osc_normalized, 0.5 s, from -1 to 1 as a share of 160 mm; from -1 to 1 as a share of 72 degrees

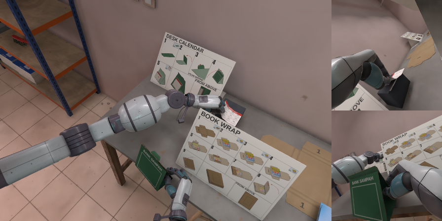R 762 -37 65, 13 87 -47, 94 3 33, 0, tips 22 49 153, 29 67 154, 6 66 154. L 1147 43 117, 62 -26 -74, -54 54 -64, 0, tips 21 -50 152, 25 -65 155, 8 -55 79. Base. Camera 513 -287 958, 39 46 -79, 79 -61 3

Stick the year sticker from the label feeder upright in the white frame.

[0.000, 0.000, 0.000, 0.000, 0.000, 0.000, 1.00, 0.000, 0.000, 0.000, 0.000, 0.000, 0.000, 0.000, 0.000, 0.000, -0.043, -0.031, 0.473, -0.140, -0.110, -0.043, 1.00, 0.000, 0.000, 0.000, 0.000, 0.000, 0.000, 0.000, 0.000, 0.000, 0.000, 0.000, 0.000]
